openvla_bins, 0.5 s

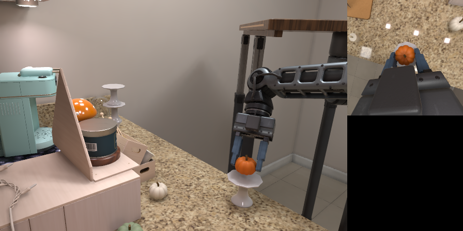R 182 121 657, -28 93 -24, -89 -16 43, 50. Camera 420, 2 -95 -31

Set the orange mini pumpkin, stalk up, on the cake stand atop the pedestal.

79 67 154 127 147 134 114
